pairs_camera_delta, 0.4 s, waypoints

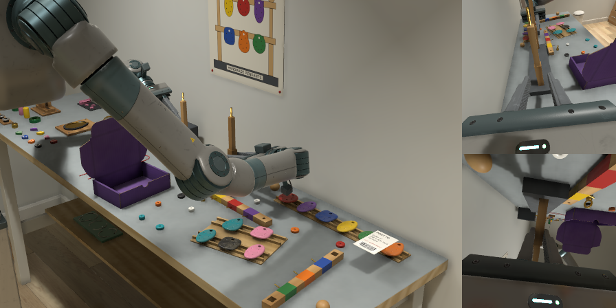R 8 11 1782, -61 -5 79, -77 27 -58, 19. L -186 -95 1990, 57 71 -41, -76 27 -59, 42. Base. Camera 826, -2 -92 -40

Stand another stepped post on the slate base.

R: position x=+0 y=+10 z=+4 rotation rx=-0.1 ry=+0.0 rz=+0.0 grip=-8 | L: position x=+0 y=+0 z=+0 | base forward=+0 left=+0 turn_left=+0.0
